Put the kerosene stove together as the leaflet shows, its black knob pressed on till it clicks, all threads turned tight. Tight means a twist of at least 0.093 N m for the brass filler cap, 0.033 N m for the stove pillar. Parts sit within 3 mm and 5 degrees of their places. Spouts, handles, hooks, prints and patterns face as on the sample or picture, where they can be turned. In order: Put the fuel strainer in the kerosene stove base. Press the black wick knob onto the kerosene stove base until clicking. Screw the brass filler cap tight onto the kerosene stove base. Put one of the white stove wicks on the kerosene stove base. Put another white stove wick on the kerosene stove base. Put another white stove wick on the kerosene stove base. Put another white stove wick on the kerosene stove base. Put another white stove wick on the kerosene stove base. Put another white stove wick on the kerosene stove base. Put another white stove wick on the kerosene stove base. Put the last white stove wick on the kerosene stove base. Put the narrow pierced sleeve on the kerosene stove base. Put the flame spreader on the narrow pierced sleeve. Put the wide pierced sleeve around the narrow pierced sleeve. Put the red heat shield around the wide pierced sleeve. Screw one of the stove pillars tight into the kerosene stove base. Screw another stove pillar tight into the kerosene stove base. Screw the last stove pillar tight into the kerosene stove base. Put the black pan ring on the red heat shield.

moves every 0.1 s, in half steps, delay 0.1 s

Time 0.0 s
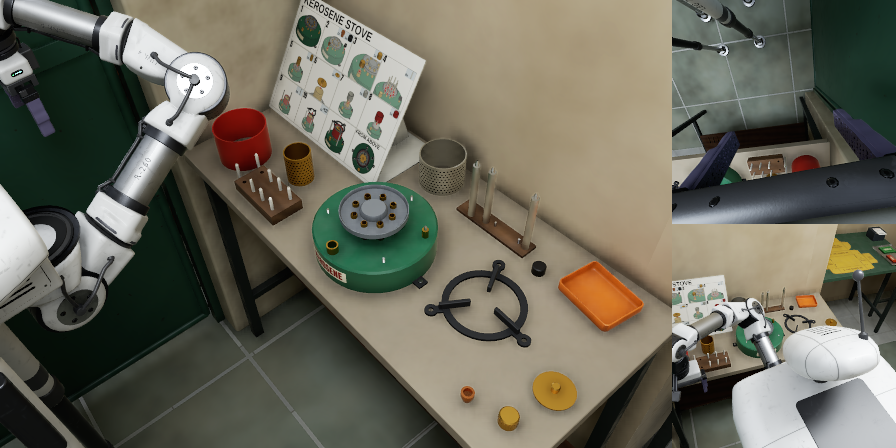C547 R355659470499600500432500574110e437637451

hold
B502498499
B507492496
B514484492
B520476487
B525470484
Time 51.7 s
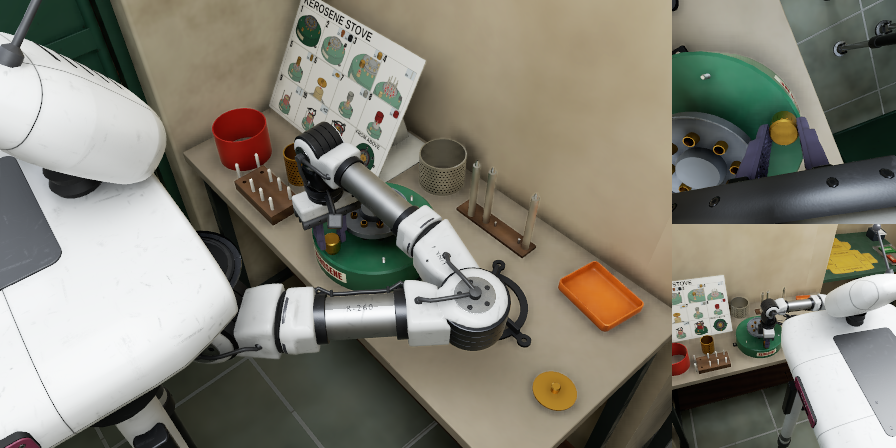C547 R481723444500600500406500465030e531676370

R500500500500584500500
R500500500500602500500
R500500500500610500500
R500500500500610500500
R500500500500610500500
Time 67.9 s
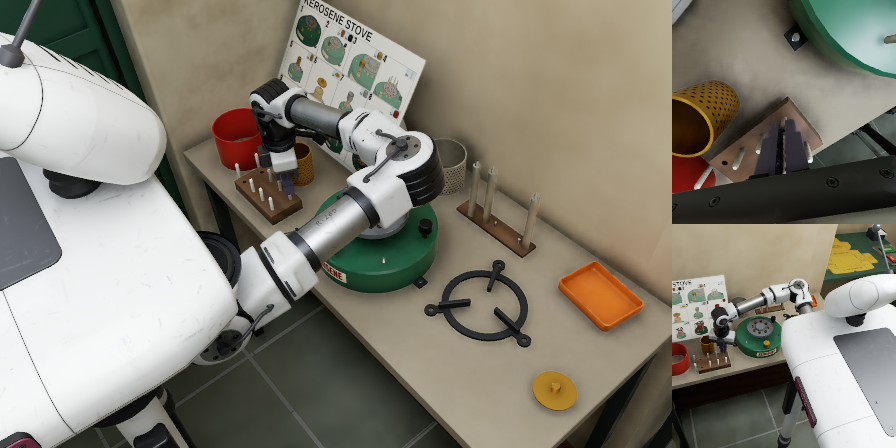C547 R457731491500600500520500402005e515660422

R501470499
R504444496
R511426491500504500500
R534428477499514501500
R556438462499524501500e526474436
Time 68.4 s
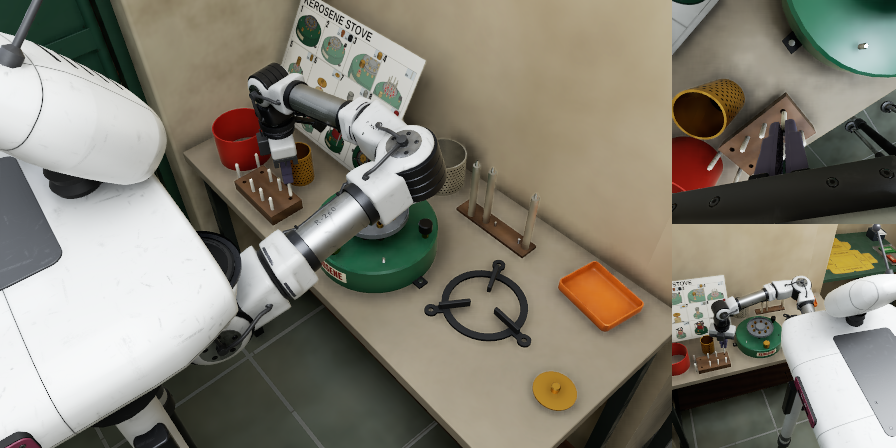C547 R459718489500600500518501402005e516652416

R573446451500528500500
R580450446500532500500e529480412
R584454445500532500500e531504413
R585458443499532499500e528514416
R587464442499534499500
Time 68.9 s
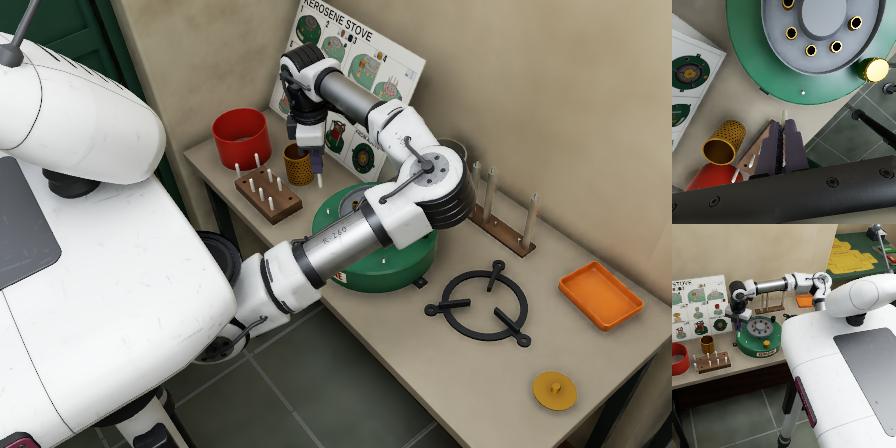C547 R480704475499600501490501401005e525650393

R588470440500534500500
R588476440500532500500
R587480442497532500500
R574484452497528500500
R557490464500520500500e499504452
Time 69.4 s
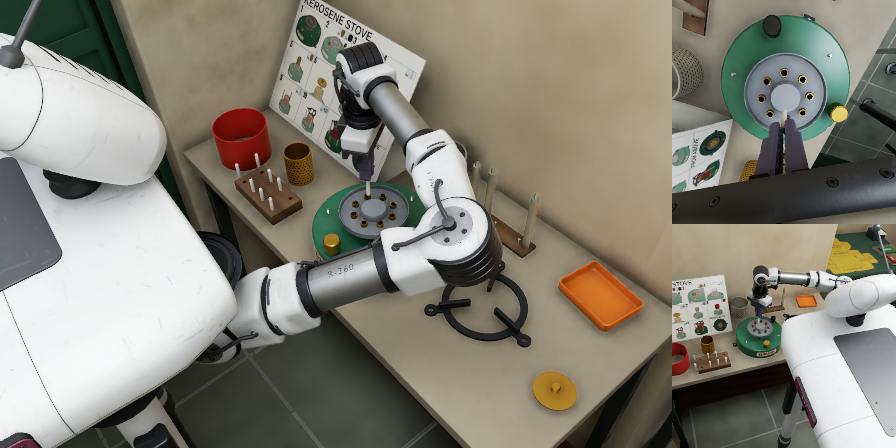C547 R503697459500600500460500408005e526648370

R534504477500512500500e502510472
R515516490
R506514497
hold
hold
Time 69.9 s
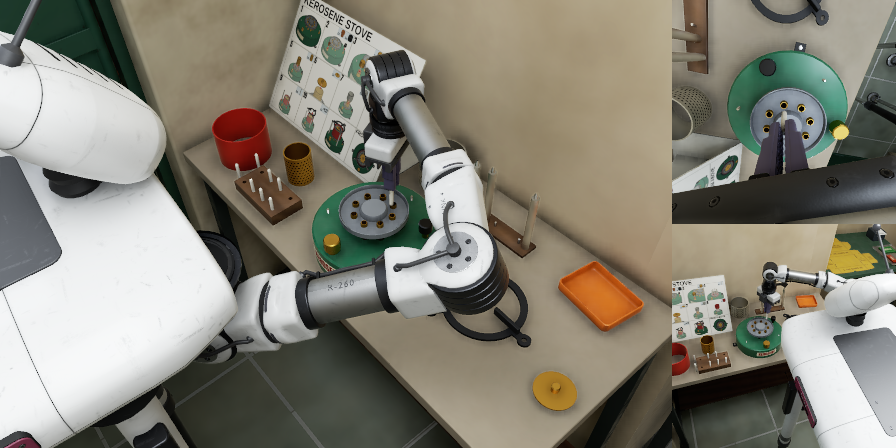C547 R510698455499600500453500412005e526650366

hold
hold
hold
R499500501
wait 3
R500512500
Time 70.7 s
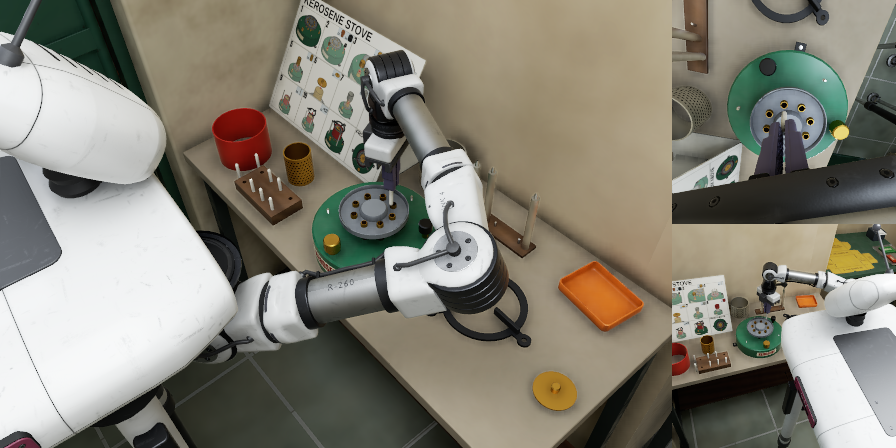C547 R510698455499600500453500412005e526650366

R501524499
R501532499
R501530499
R500524500
R500518500
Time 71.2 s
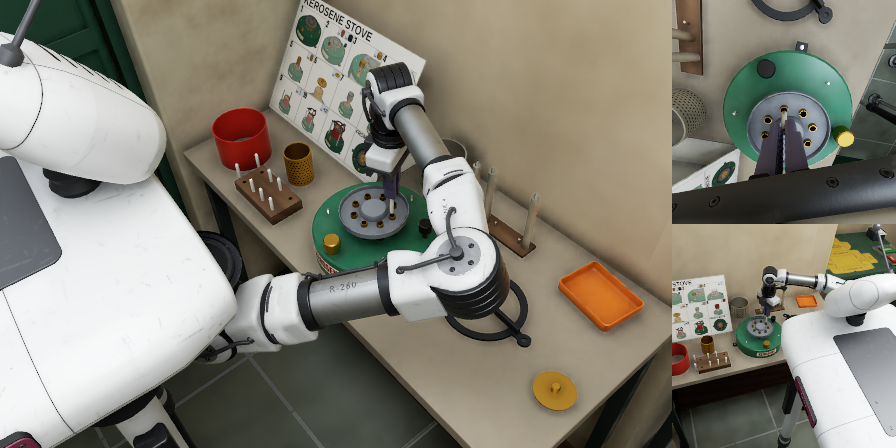C547 R510705455499600500453500412005e527653366

hold
R500502500
hold
hold
R500512500
R497524500
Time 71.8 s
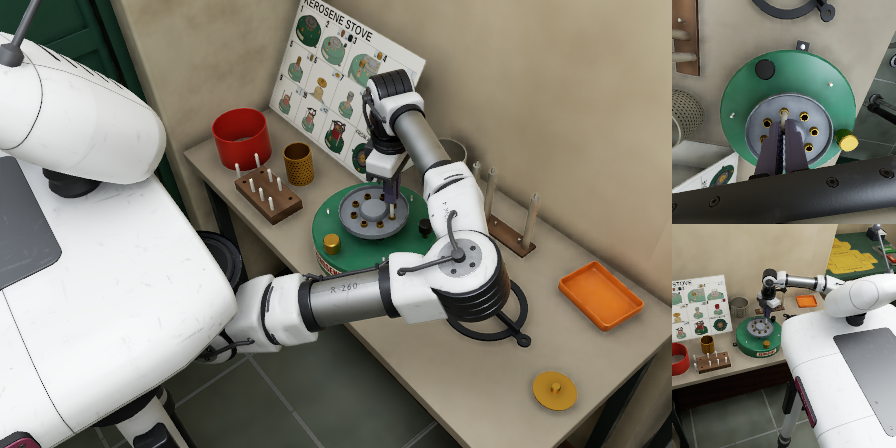C547 R510707455500600500453500412005e528654366

R497534500
R499538501
R500530500
R500520500500500500512
hold
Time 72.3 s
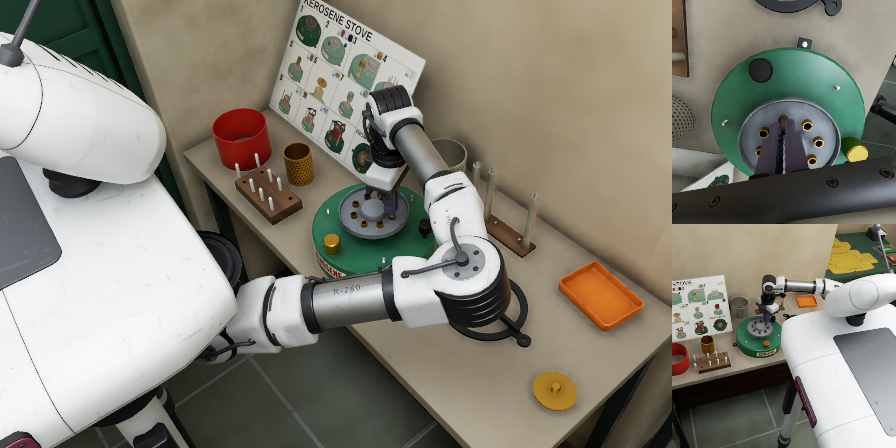C547 R510715455499600500453500412005e528657366

R500502500
hold
hold
hold
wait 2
R500488500
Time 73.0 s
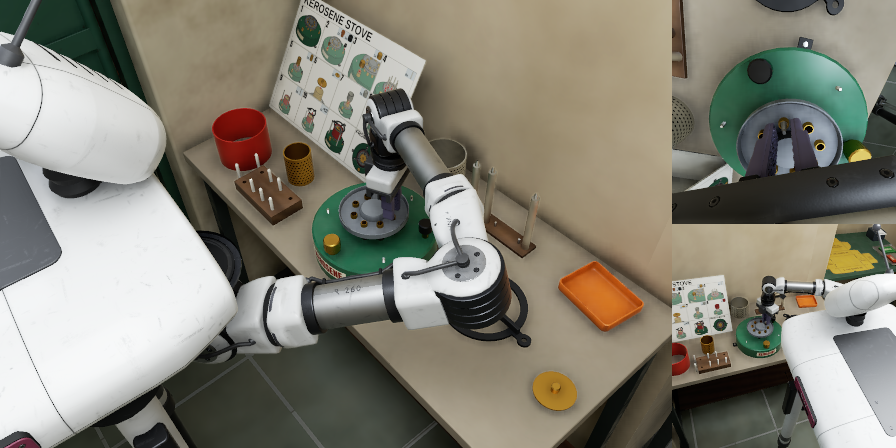C547 R510716455500600500453500412017e528657366

R497476500
R492468503500496500500
R480466509500492500500e499494516
R461482518500484500500e501498528
R443502528500478500500
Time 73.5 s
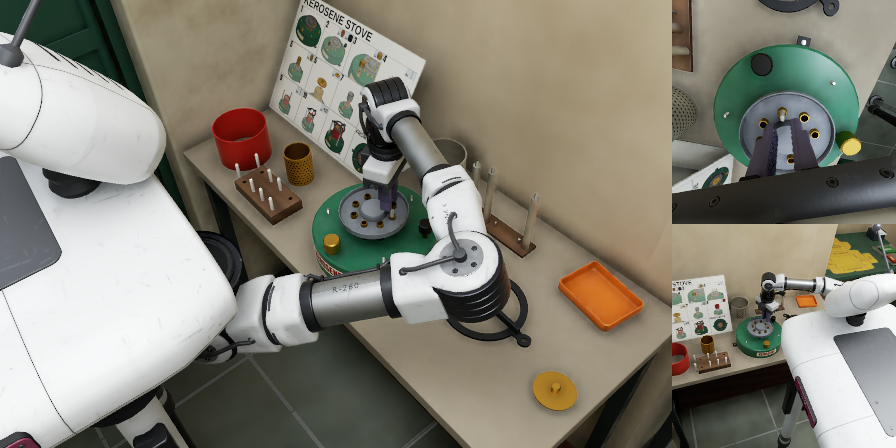C547 R506709457500600500457500410017e528655369

R427512535500472500500
R419514538500466500500
R414514540500464500500
R414514540500466500500
R414514540500466500500
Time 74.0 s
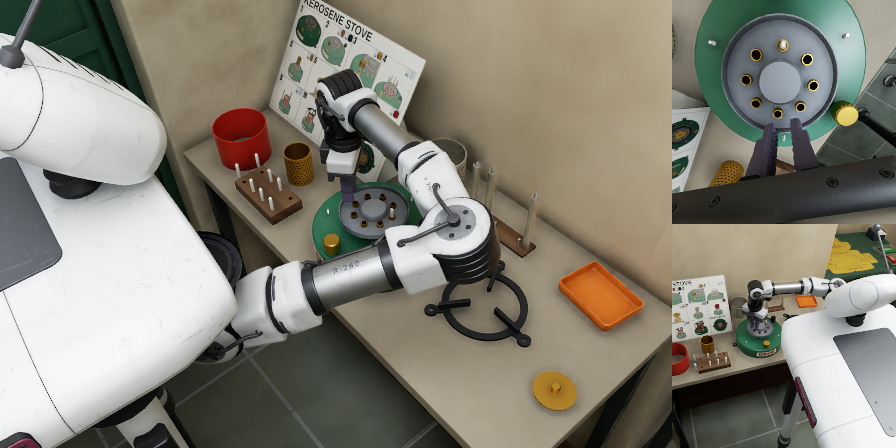C547 R483713467500600500488500401017e527655388

R414516540501466501500e486512581
R414516540501466501500e482514582
R414516540500466500500e476510582
R414514540500466500500e469510584
R417514537500466500500
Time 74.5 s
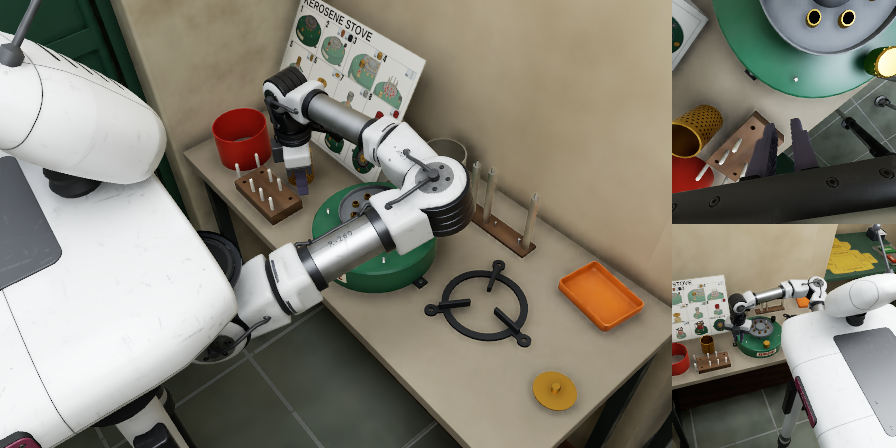C547 R462717477500600500517500402017e521658411

R431514531501472501500
R448516525501478501500
R471520513500488500500
R487522504500496500500
R496514501
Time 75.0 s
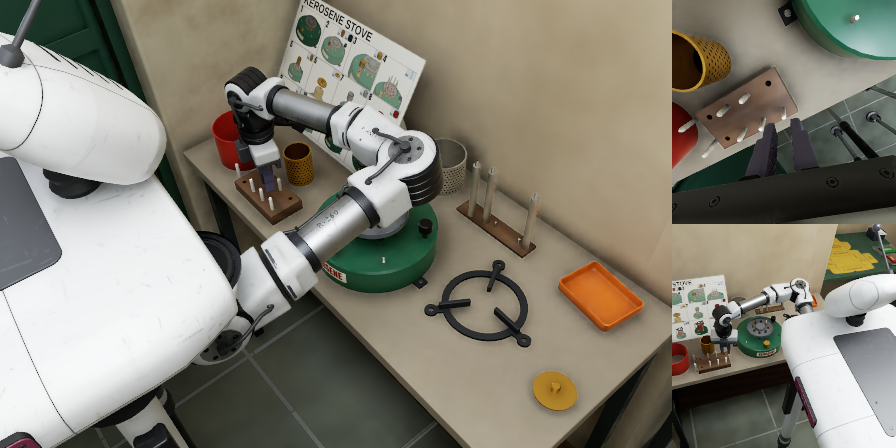C547 R448722483500600500537500407017e515660423

hold
hold
hold
hold
R501510499
R501520499
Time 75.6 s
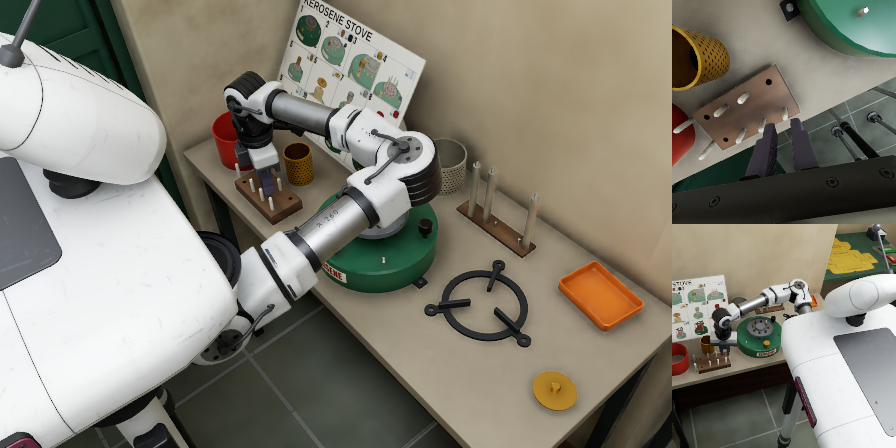C547 R447724483500600500537500407017e515661423

R500530500500498500500
R500536500
R500532500
R500524500
R500512500
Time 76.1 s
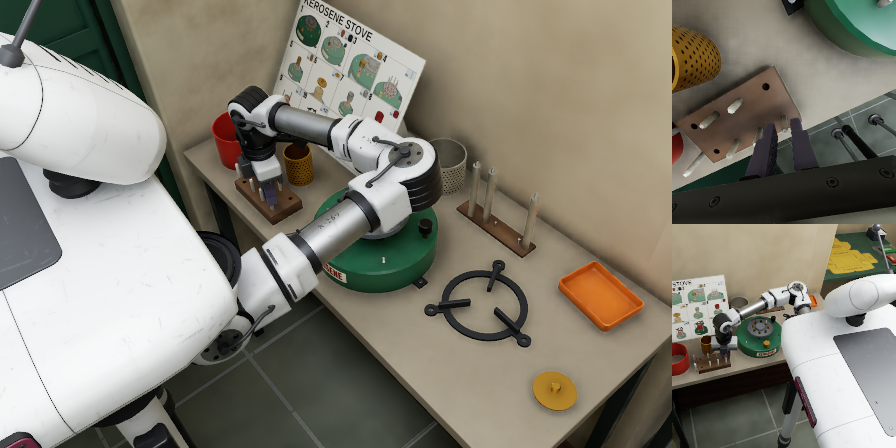C547 R448731483500600500537500407017e515664423

hold
hold
R500500500500500500497
R500500500500500500496
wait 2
R500500500500500500497
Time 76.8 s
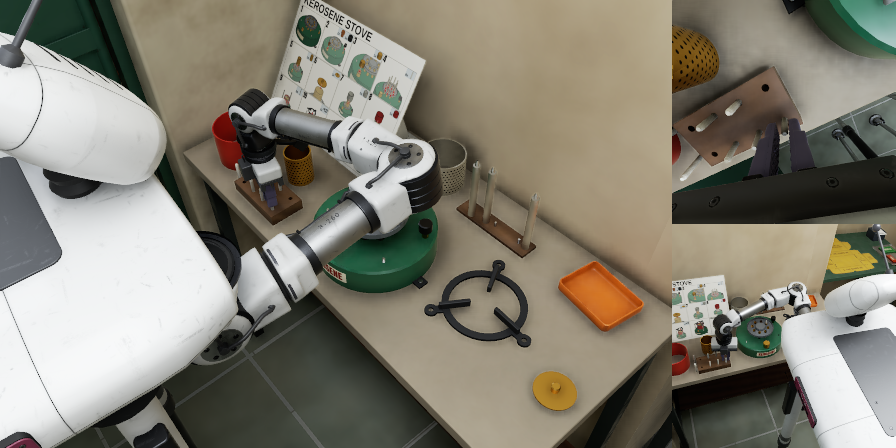C547 R448732483500600500537500407010e515665423

hold
R500500500500500500497
hold
hold
hold
R500488500
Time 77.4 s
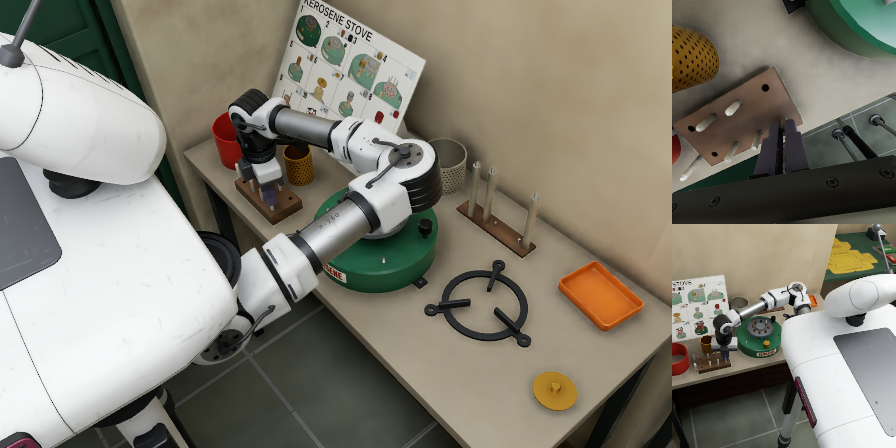C547 R448732483500600500537500407005e515665423

R500472500500500500496
R504448499500498500500
R508432494500494500500
R522436485500482500500e512482473
R539450477500470500500
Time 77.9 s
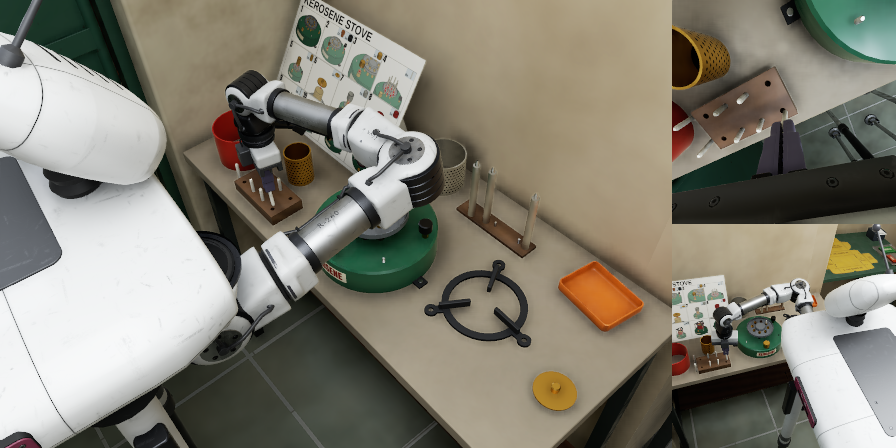C547 R450718482500600500543500410001e517659420

R560458466500454500509
R574460458500442500500
R581460450500436500500
R584460450499434499509
R587462450499434499500
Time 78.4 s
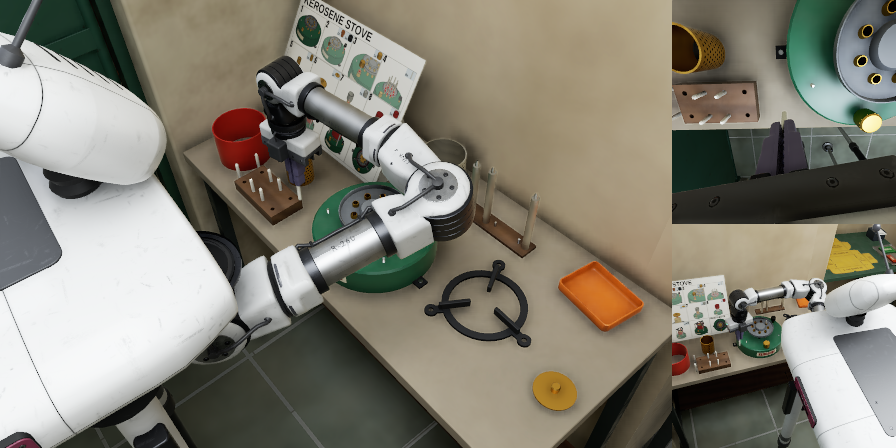C547 R470707470500600501583501444004e526660399

R585464449499434499509e520496411
R587468447499432499500e510474404
R587472450500432500509e504476407
R584476453500438500500e500482414
R576480456499444499500e497486425
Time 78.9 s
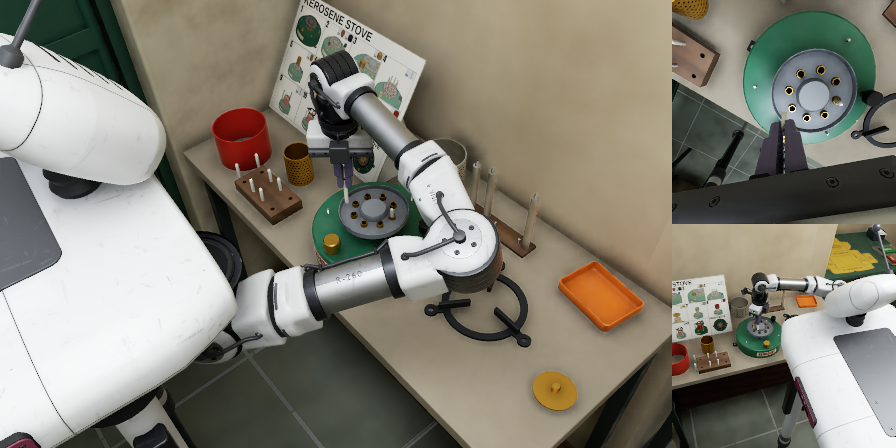C547 R493698457499600501600501502004e529657374

R560486464499454499500e496494446
R543492475500466500500e495494459
R525506485500480500500e494490475
R511516494e494488486
R503512500500498500500e497492494
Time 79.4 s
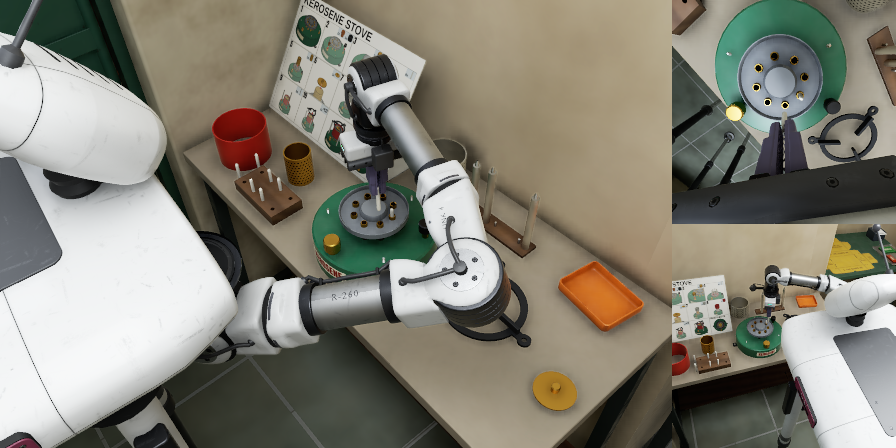C547 R503698451500600501596500528004e527654364

R500504500500498500500
hold
hold
R500512500
R499524501
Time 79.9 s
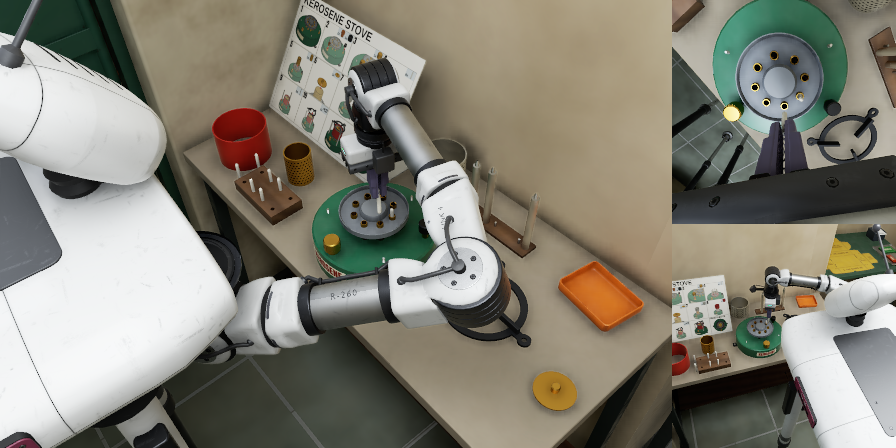C547 R503699451500600501596500529004e527654364

R500530503
R501532501
R500526500
R499516499
R500508500
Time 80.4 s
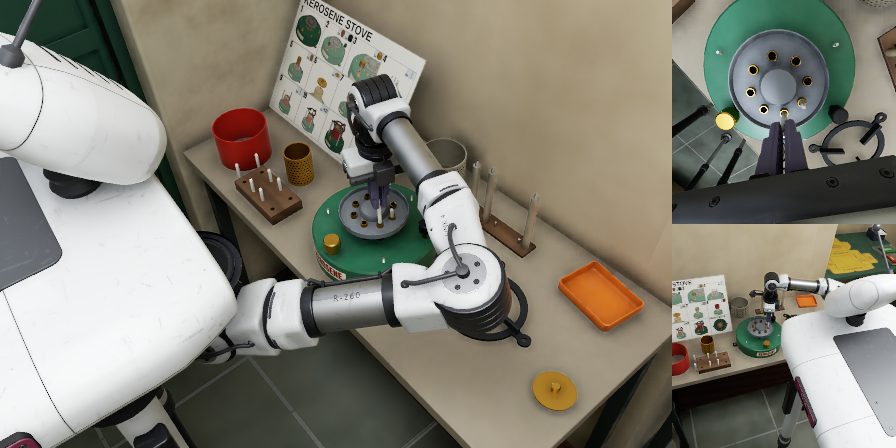C547 R503707451500600500596500529004e528657364

hold
R500500500
hold
R500502500
R501510499
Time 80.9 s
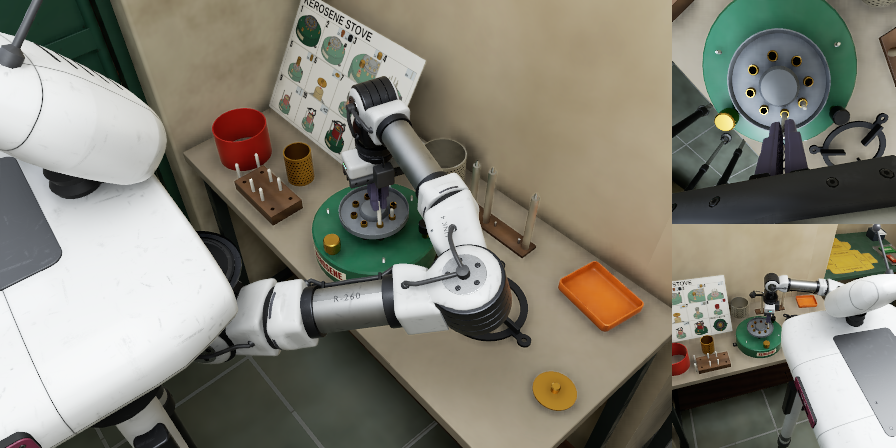C547 R503707451500600501596500529004e528658364

R501522499
R501534499
R500538500
R500530500
R500520500500500500513
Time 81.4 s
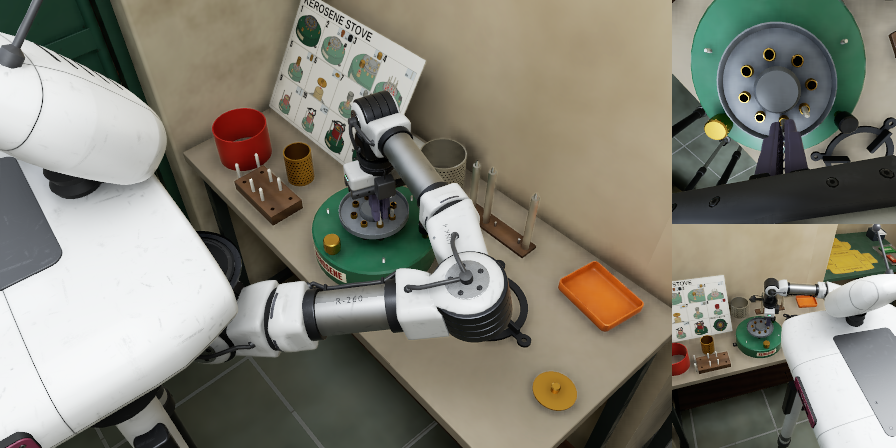C547 R504715451500600500596500529004e529661363

R500510500
hold
hold
hold
hold
R500486500
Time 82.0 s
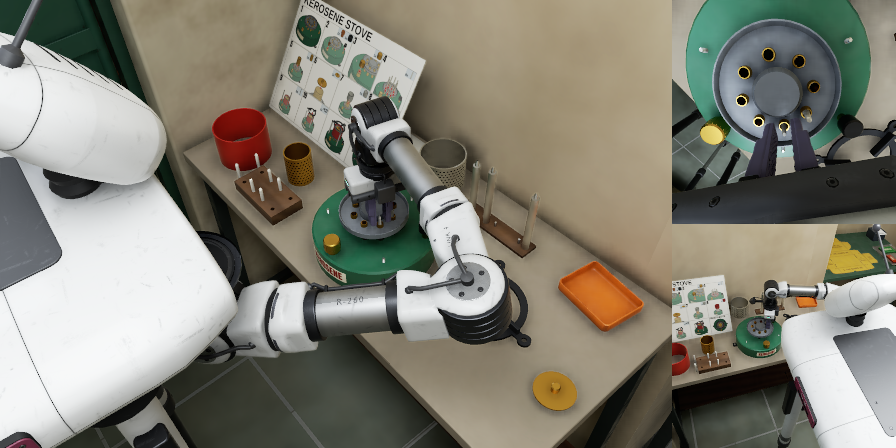C547 R504716451500600500596500529017e529662363

R499474501
R492466509500496500500
R481468517500490500500
R462484533500480500500
R446502548500472500500
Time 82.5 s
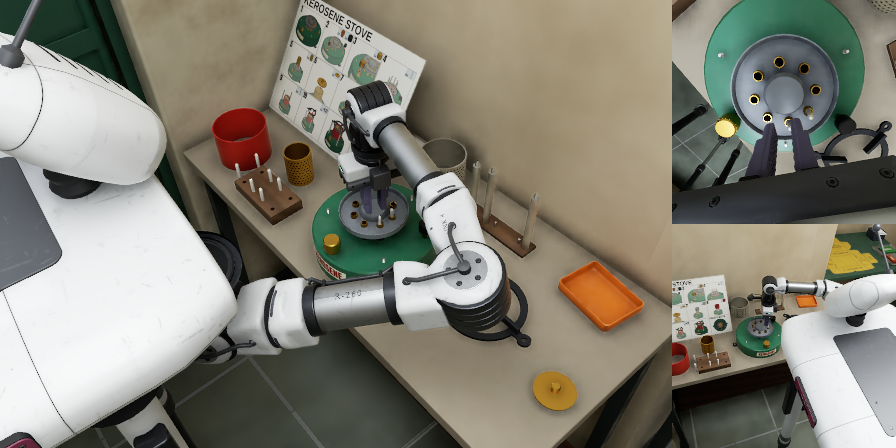C547 R498709456500600501592500539017e529658369

R437512559500466500500
R433514563500464500500
R430514564500464500500
R429514562500464500500
R430514564500464500500
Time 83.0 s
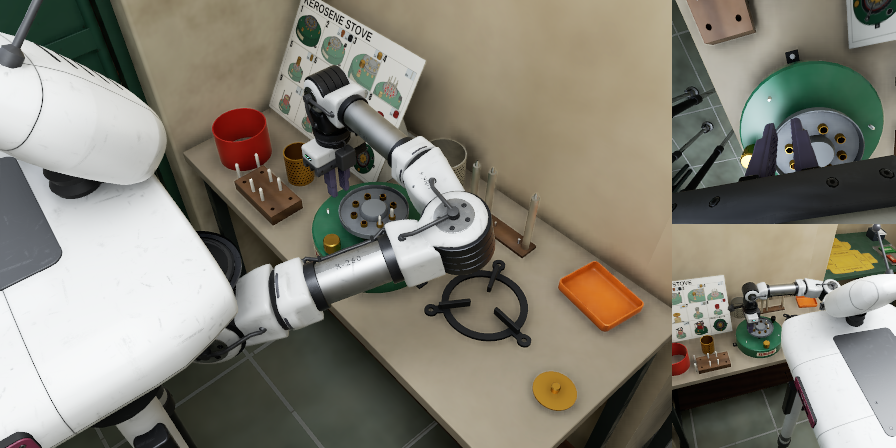C547 R479713473500600500574500568017e527659393

R430514564501462501500
R430512564501462501500
R432512562500464500500
R430514564501464499500
R432514562501464499500
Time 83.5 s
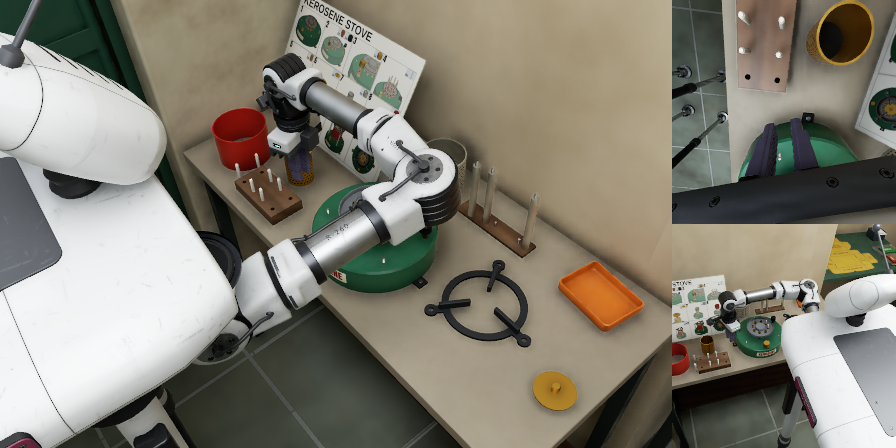C547 R462716489500600500549500587017e518661417

R440514553500470500500e460522570
R453516540501476501500e468518550
R471520525501484501500e482512527
R489520512e493512513
R497514503500498500500
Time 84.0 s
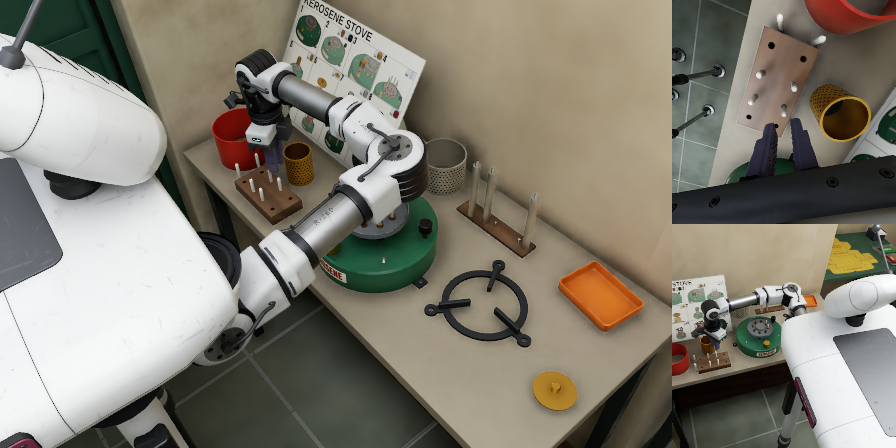C547 R451722498500600500531500595017e511665430

R500506500
hold
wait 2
R500510500
R500520500
R501530499
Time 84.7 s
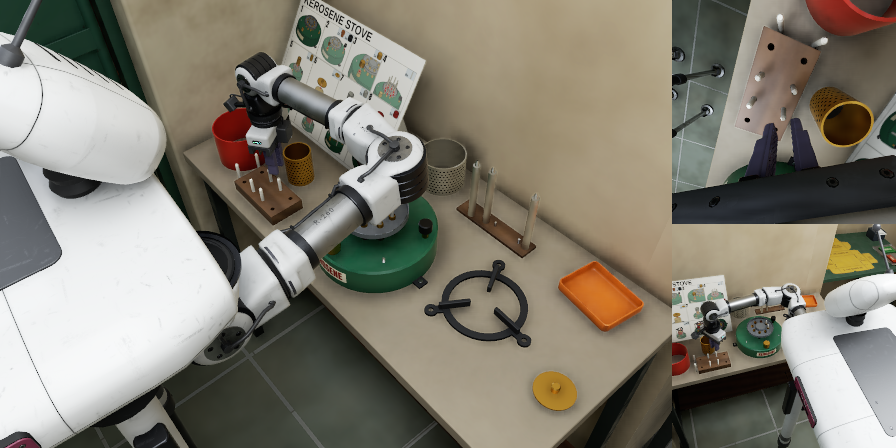C547 R451724498500600500531500595017e511667430

R501538499
R501534499
R500524500
R500514500
hold
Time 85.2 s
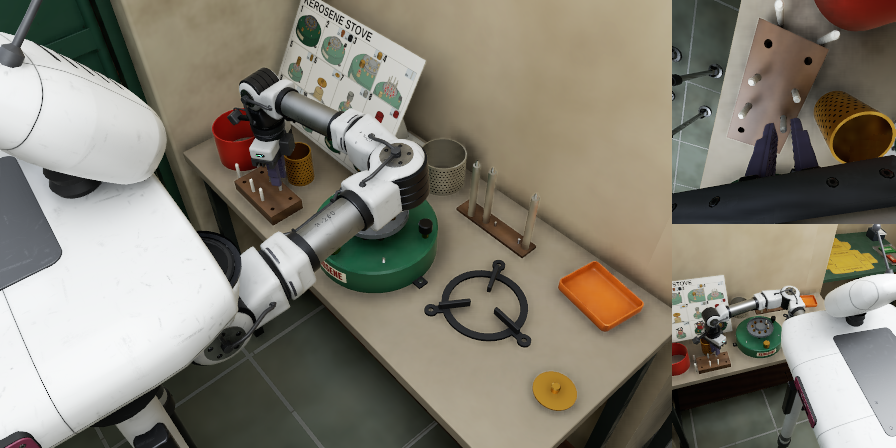C547 R451731498500600500531500595017e512670430

hold
R500498500500500500497
R500498500500500500496
R500500500
R500500500500500500497
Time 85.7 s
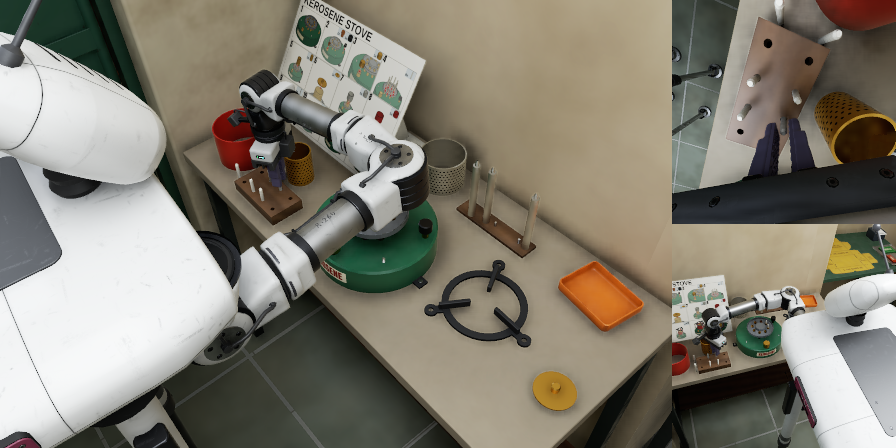C547 R451731498500600500531500595013e512670430

hold
R500500500500500500497
hold
hold
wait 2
R500488500
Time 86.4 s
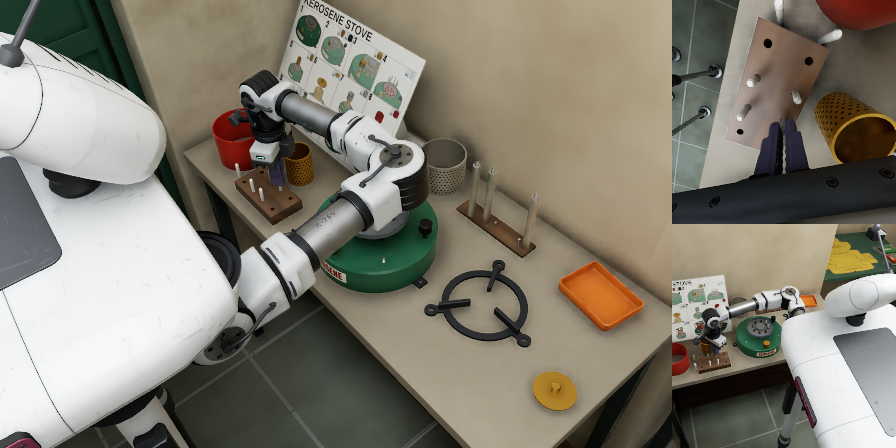C547 R451731498500600500531500595005e512670430

R500472500
R503450497
R510434496500498500500
R528436482500494500500
R550446471500490500500
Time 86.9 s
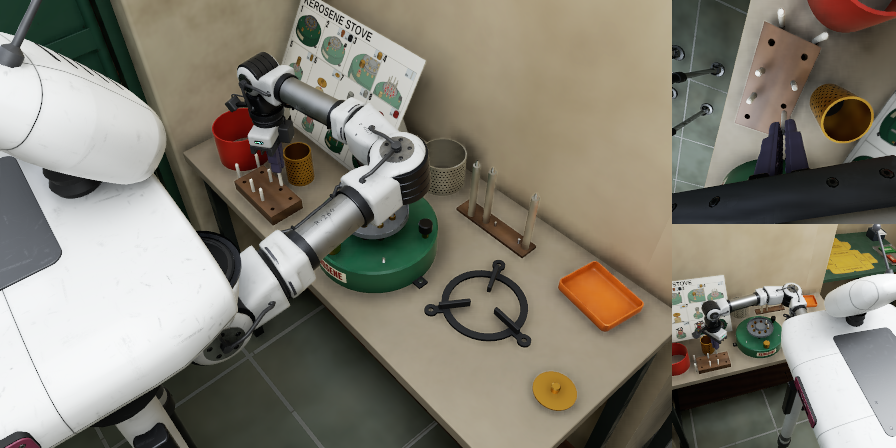C547 R454718496500600500529500596005e513664427

R570454459500486500500
R580460452500482500500
R582464449500482500500
R584464450499482501500
R584464450499482499500
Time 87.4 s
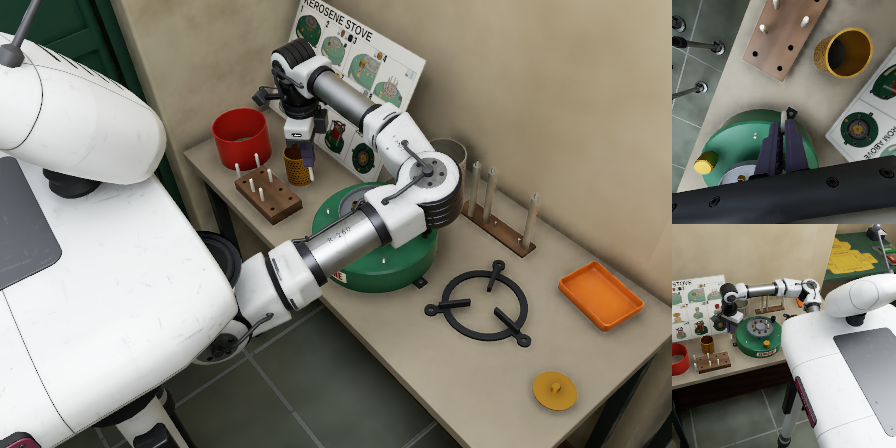C547 R475707484499600501514499599005e523660407

R584466450499482499500
R585470449499482499500e517478419
R585474449500482500500e513478418
R585474449500482500500e510490423
R581476450500484500500e507498432
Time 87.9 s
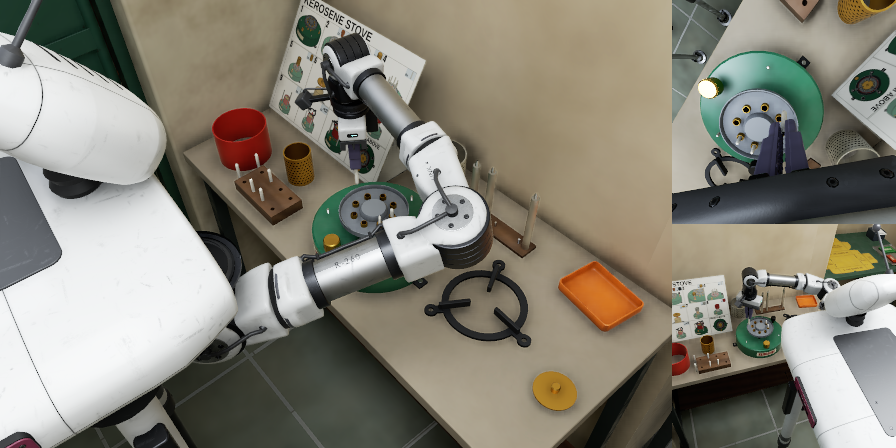C547 R501698468500600501495499600005e528657385

R569484458499486499500e502488443
R552492469499490499500e496476455
R531504482500494500500e495482473
R514514491
R504512499
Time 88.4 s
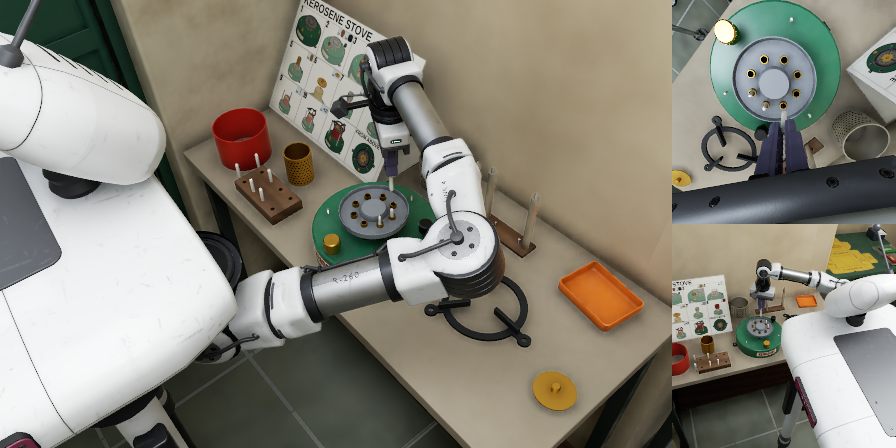C547 R510698463500600501488499599005e528655374

hold
hold
R500500500
R500502500
R500512500
R500524500
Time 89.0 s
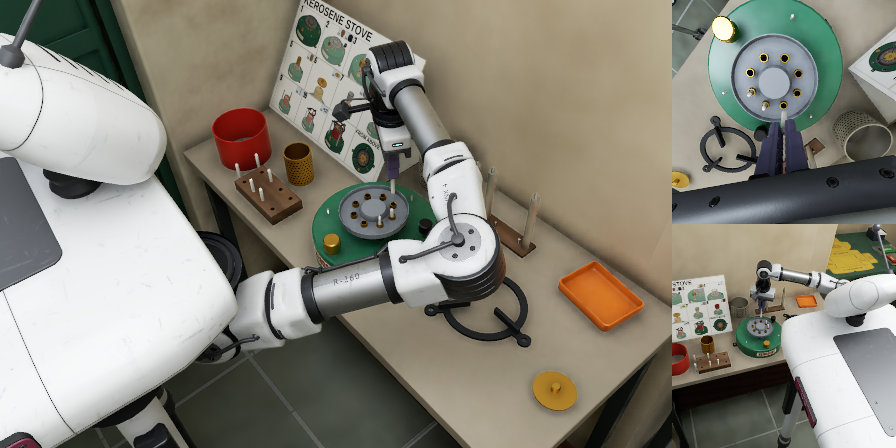C547 R510700463500600501488499599005e528655374

R501530499
R500530500
R499524499
R500516500
R500508500
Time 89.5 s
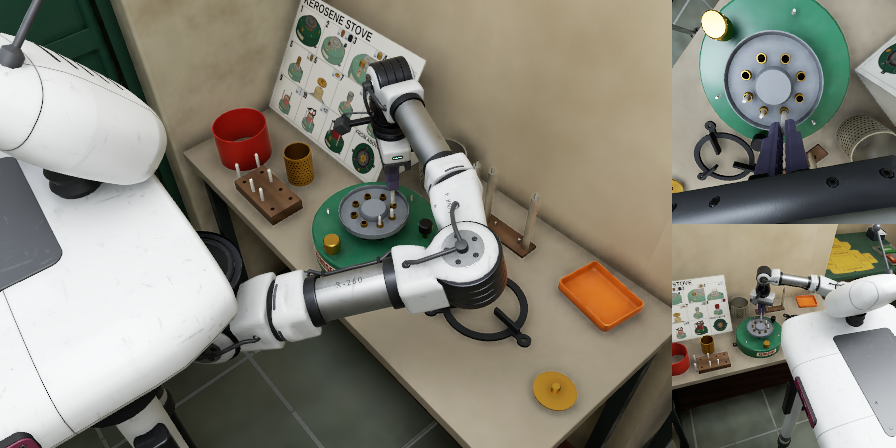C547 R511706462500600501488499599005e529658374

hold
hold
hold
R500512500
R501524501
